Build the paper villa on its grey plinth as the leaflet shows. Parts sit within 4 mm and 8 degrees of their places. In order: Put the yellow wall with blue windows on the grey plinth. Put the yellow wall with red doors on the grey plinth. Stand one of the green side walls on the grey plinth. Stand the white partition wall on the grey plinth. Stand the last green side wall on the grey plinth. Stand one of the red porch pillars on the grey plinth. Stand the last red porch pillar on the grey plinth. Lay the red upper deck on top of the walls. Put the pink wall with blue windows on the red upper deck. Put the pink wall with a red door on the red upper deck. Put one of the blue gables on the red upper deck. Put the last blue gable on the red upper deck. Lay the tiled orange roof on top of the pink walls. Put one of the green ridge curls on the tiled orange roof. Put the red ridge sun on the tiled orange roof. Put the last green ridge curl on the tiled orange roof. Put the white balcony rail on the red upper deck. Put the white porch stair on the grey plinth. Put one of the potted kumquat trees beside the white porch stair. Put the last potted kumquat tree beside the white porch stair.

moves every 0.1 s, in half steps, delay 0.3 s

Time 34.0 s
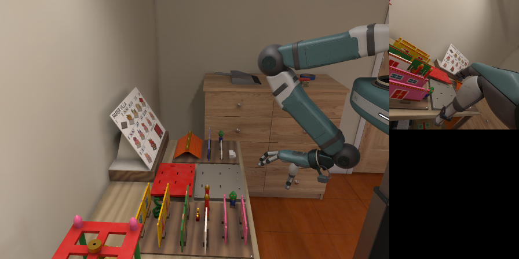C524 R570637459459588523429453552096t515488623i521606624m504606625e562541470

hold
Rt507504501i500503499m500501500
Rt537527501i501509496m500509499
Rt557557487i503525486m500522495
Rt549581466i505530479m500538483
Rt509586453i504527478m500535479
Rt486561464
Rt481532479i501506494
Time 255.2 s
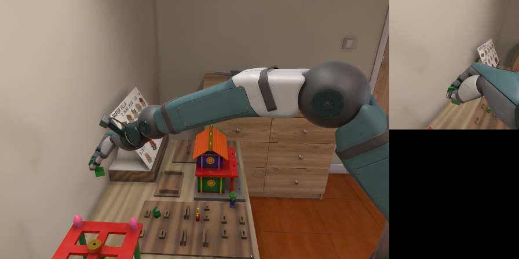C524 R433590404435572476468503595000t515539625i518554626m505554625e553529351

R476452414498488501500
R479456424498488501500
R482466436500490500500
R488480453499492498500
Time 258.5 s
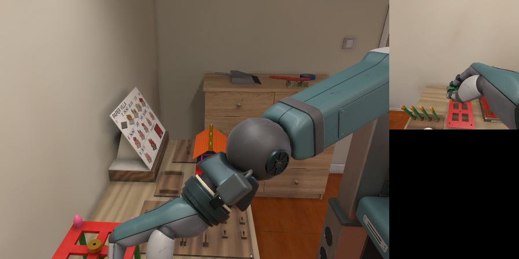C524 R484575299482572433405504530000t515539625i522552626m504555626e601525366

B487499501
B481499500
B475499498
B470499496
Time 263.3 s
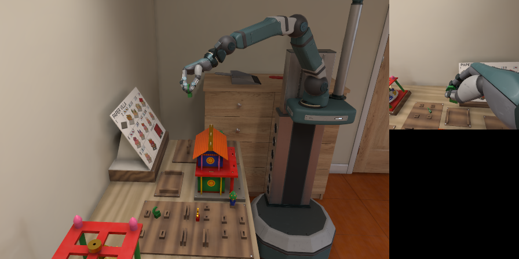C524 R496575514481572433405504531000t519539625i524552626m504555626e613525581

R534532463500492500500
R542546455500490500500
R545558451502488500500
R545566451501488502500t496522491
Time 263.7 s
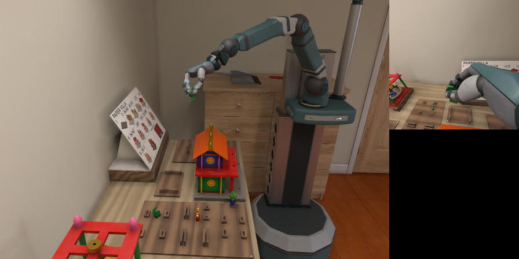C524 R501579509484572432404504527000t519539625i524552626m504555626e614525580

R545572453500490502500
R539576460500492500500
R532576469500492500500
R522570479
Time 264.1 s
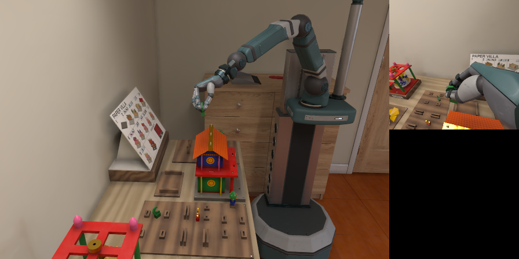C524 R511593499489572432402503519000t518539625i524552626m504555626e615525576

R514558485
R508542494500498500500
R502526499
R502514500
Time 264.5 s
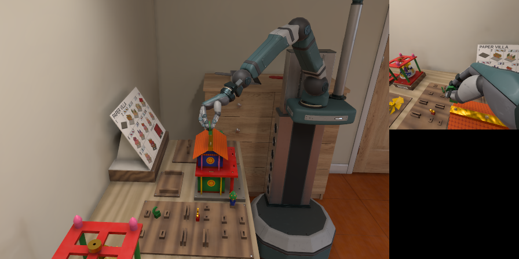C524 R516608494492572431401503515000t518539625i524552626m504555626e612529572

hold
R500500500
hold
R500498502
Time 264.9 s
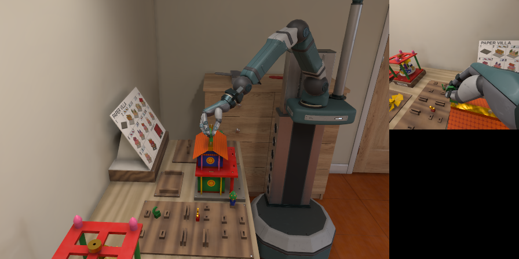C524 R517612494492572431401502514000t518539625i524552626m504555626e611530571

R508494508
R520492517499502498500
R538502530497504495500
R551514542497504495500
R551530542497504497500
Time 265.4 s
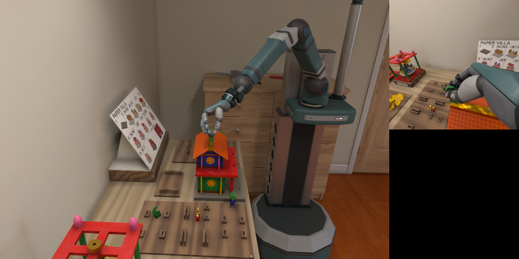C524 R519611495492572431401503515000t518539625i524552626m504555626e613528572

R543540533499504498500
R526538519t496522491i495482491m500492496
R513528507500500498500
R504516501
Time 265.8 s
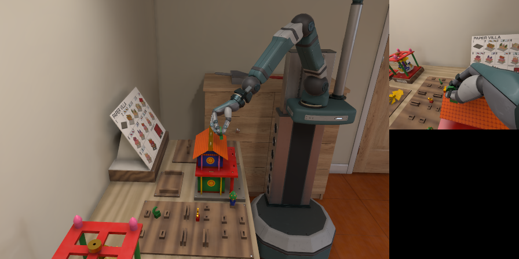C524 R530618504492571430402506518000t517538625i524552626m504555626e618524576

R500506500
hold
hold
R500498500
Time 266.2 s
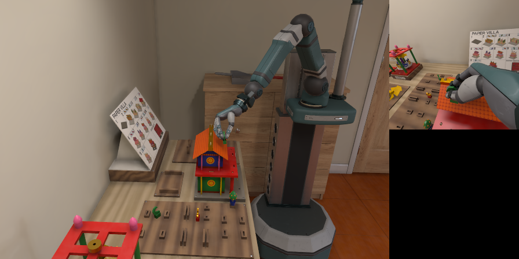C524 R530621505492571430402507518000t516538625i523552626m504555626e617525576

R500492500e500492500
R500482500e500482500
R500470500e500468500
R500458500e502460500
R500448500e505454503
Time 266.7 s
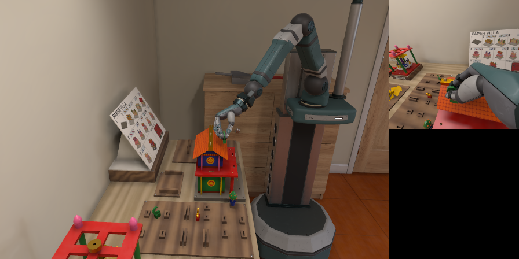C524 R530619505492571430402507518000t516538625i523552626m504555626e617523576

R500448500e505456503
R500456500e502458500
R500460500i497483492m501491495e500460500
R500462500e498460500
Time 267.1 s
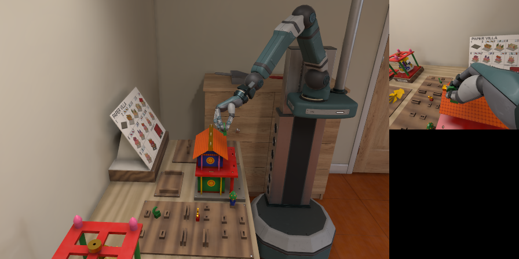C524 R530609505492571430402507518000t516538625i523552626m504555626e618513576

R500458500e500458500
R500458500t499522491i499484493m500493496e500458500
R500460500e500460500
R500462500e500460500
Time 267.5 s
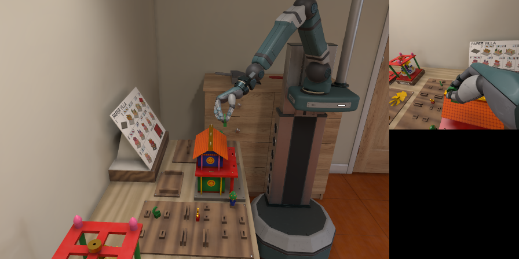C524 R530600505492571430402507518000t515539625i520552625m505554625e618504576

R500460500i502485494e500460500
R500460500e500460500
R500462500e498460500
R500466500i501484493e497460497
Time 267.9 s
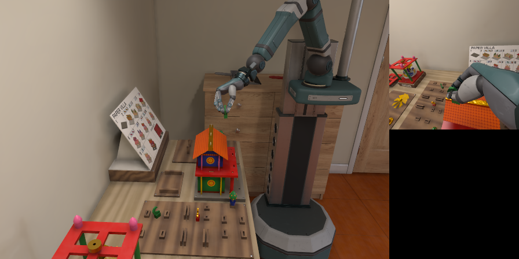C524 R530591505492571430402507518000t514539625i518553626m504554625e618495576

R500472500e495464497
R500484500i498482492e497478497
Rt503521492i493483492m501490496
Rt503514494i497494497m501488495
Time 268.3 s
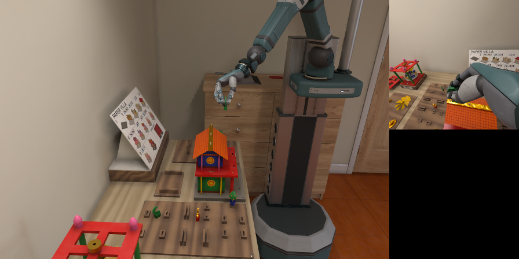C524 R530583505492571430402507518000t512543623i524546623m504556625e617487576

Rt507517493m501488494
Ri500496498
hold
R495504497
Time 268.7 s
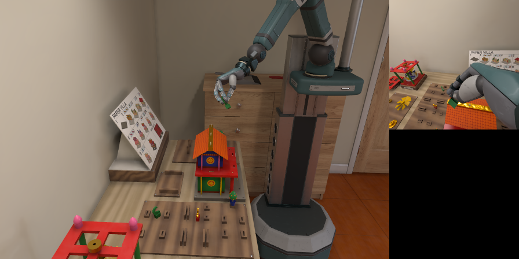C524 R530583505492571430402507518000t510545623i519544623m504558627e617486576

R486510488t505516493
R474524479t505515494i499493497m500489495
R464542472
R456560469498500501500m501488494
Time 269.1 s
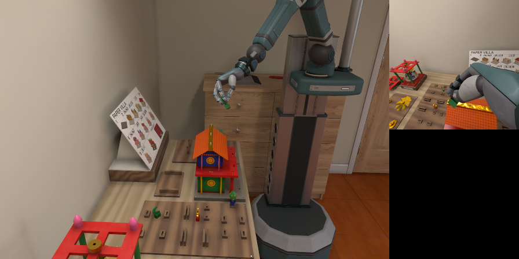C524 R528584503492571430402507518000t511545623i521544623m504558626e616487574

R455576466
R460582471
R472578481
R484562490
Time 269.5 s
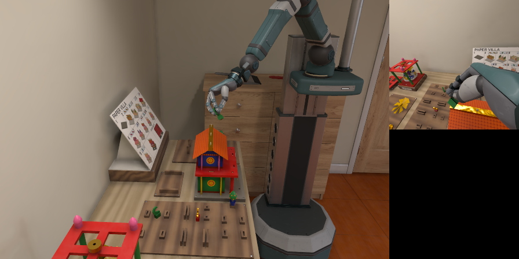C524 R520596497492570429402507518000t511545623i521544623m505558626e605498567

R493542496
R498524501
R500510502
hold
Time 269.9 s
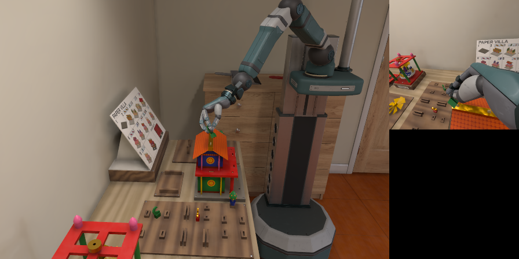C524 R516610494492570429402506518000t511545623i521544623m505558626e598508562

hold
R500488502
R500480502501498502500
R502486507503496505500
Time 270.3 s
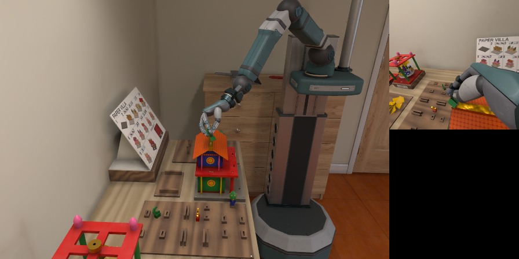C524 R516611494492570429402506518000t511545623i521544623m505558626e597509561

R503496511506494508500
R503500513508492510500
R502500515507492512500
R502500515507492512500
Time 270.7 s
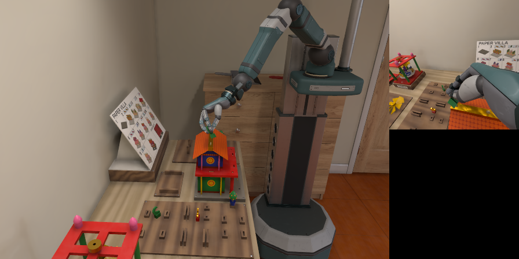C524 R516609495491572431401502516000t511545623i521544623m505558626e598507563

R504500516509492513500
R504500516509492513500
R505500514507494512500
R505502514507494512500
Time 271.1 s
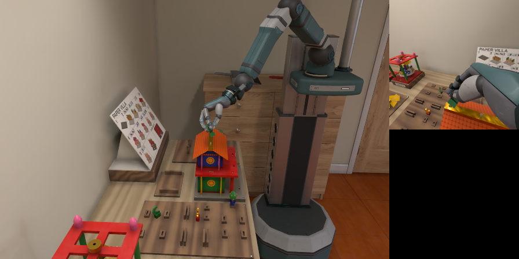C524 R517609499488575435401492510000t511545623i521544623m505558626e599506564

R502500515509494513500
R502500515510494511500
R504500516510494511500
R505500514509494513500
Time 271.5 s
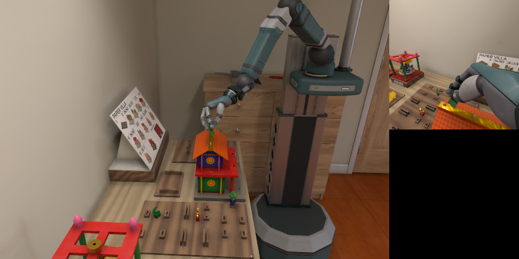C524 R518609502484578439402483504000t511545623i521544623m505558626e599505565

R505500514509494513500
R503500513509494513500
R502502515509494513500
R504502516509494513500
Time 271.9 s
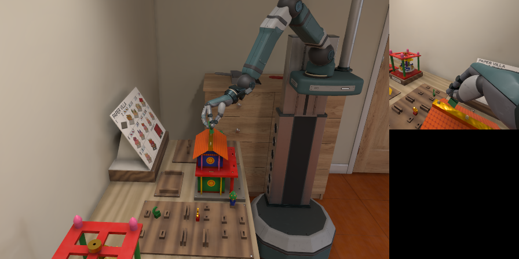C524 R518609506480580443403474497000t511545623i521544623m505558626e599504566

R505500514510494511500
R505500514510494511500
R504502516509494513500
R502502515509494513500
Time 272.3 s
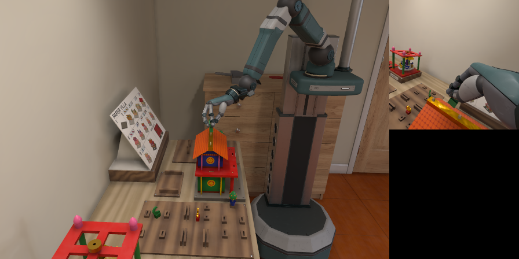C524 R519610509475582448407466491000t511545623i521544623m505558626e599504567

R502502515510494511500
R505500514510496511500
R505500514509496513500
R505500514509494513500
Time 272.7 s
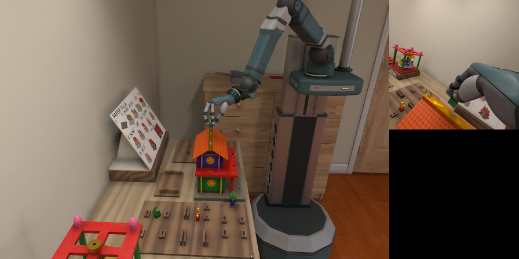C524 R519610513469583454411458483000t511545623i521544623m505558626e598504568

R503500513510496511500
R503500511508496510500
R504502509506498508500
hold
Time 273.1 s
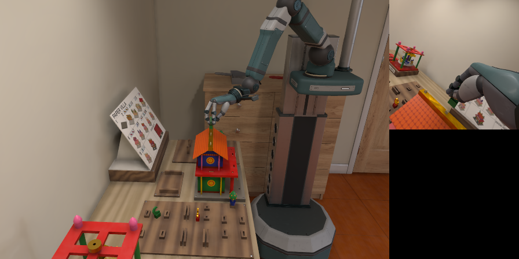C524 R520610516463583459416451477000t511545623i521544623m505558626e598503568

hold
hold
B504500500
Rt504514494m500487493 B517500500
B533500500
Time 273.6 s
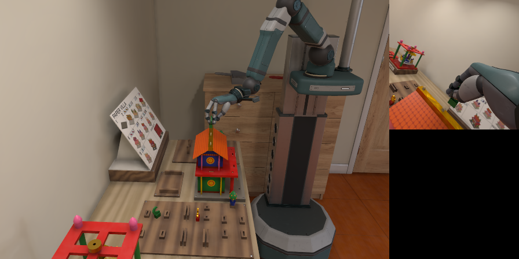C524 R520610517461583460417450475000t511545623i521544623m505558626e598504569

R500504492502500500500 B544500500
B546500500
B541500500
B528500500
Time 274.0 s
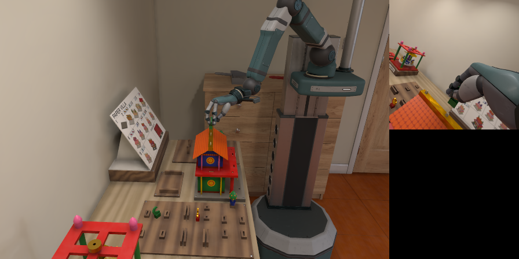C524 R520610507461583460417450476000t511545623i521543623m505557626e597504556

hold
hold
R500496506
hold
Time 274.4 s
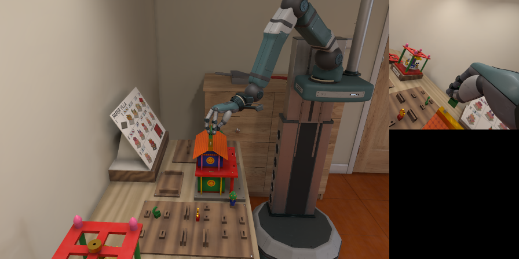C524 R519611491461583460417450475000t511545623i521543623m505557626e597504544

hold
hold
hold
R500506500
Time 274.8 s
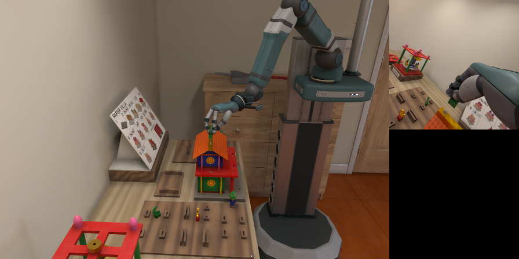C524 R519610492461583460417450475000t511545623i521543623m505557626e597504544

R500514498500500498500
R499518498
R498514500
R500508500
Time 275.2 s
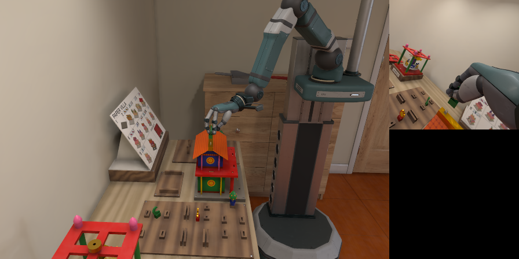C524 R519611492461583460417450475000t511545623i521543623m505557626e596504544

hold
hold
hold
R502504499
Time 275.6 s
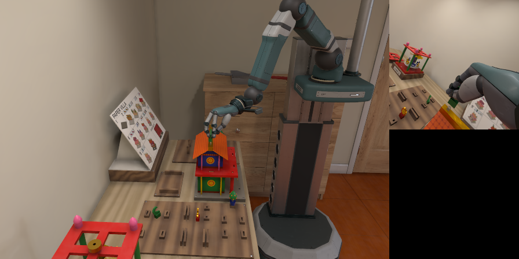C524 R519614492462584460417450475000t511545623i521543623m505557626e595506543

R502510499500500498500
R500512498
R500510500
hold
hold
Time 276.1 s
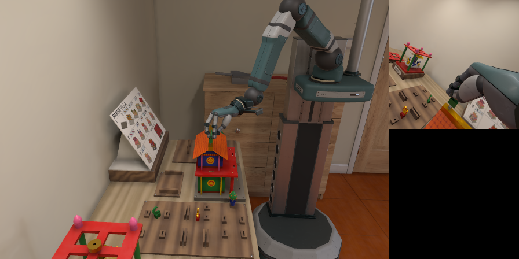C524 R519616492463584460416451475000t511545623i521543623m505557626e594507543

R500500500
hold
hold
R500502500
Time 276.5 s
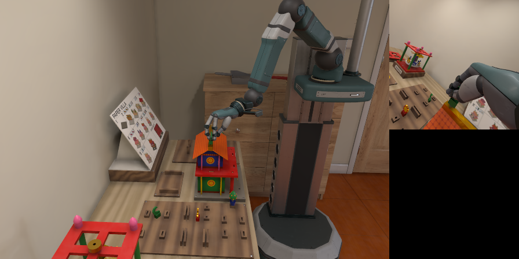C524 R519616492463584460416451475000t511545623i521543623m505557626e594507542

R500504502
R500504502500500502500
hold
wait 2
R502504500
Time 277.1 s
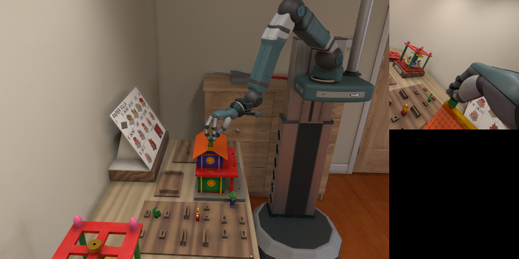C524 R519617492462584460417450475000t511545623i521543623m505557626e593508542

R500508500
R500506500
hold
hold
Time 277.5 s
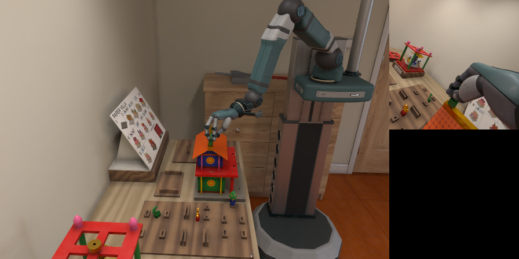C524 R519618492462584460417450475000t511545623i521543623m505557626e593509542

R500502500
hold
hold
hold
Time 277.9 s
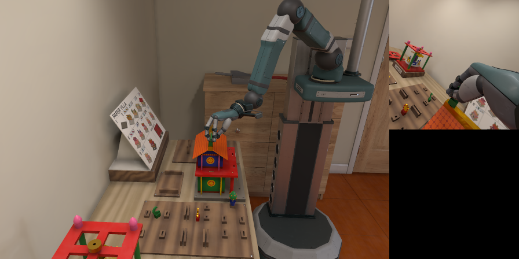C524 R519618492462584460417450475000t511545623i521543623m505557626e593509542

Rt500492500i500505501m500505499
Rt501494500m501505500
Rt501492500i500505501m501505499
Rt501492502i499505501m501505499
Rt500495502i499505501m500505499
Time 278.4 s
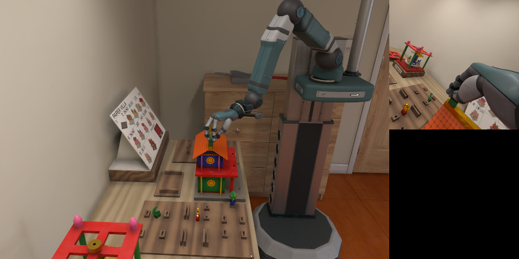C524 R519618492462584460417450475000t510541622i521546623m505562626e593509542

Rt500498501i499505501m500507501
Rm499509502
Ri501500499m499504501
Rt500499500i501497498m499500500
